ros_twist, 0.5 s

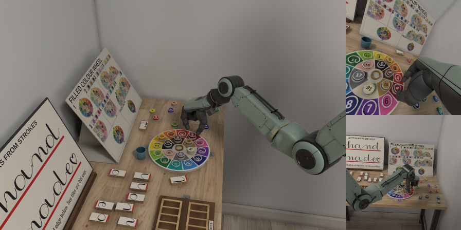R 546 -392 55, 1 0 -100, 88 -47 1, 18, tips 19 31 148, 20 81 149, 8 54 77, -14 51 70. Base. Camera 475 568 815, 13 -80 -59, -99 -17 2

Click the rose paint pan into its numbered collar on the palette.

twist: {linear: {x: 0.044, y: -0.221, z: 0.045}, angular: {x: 0.00, y: 0.01, z: -0.63}}
gripper: {position: 0.021}
thumb: {thumb_x: -0.001, thumb_y: 0.005, thumb_z: 0.002}
index: {index_x: 0.000, index_y: -0.003, index_z: 0.002}
middle: {middle_x: 0.000, middle_y: -0.004, middle_z: 0.017}
ring: {ring_x: 0.000, ring_y: -0.001, ring_z: 0.010}
cmd_vel: {linear: {x: 0.000, y: 0.000}, angular: {z: 0.000}}
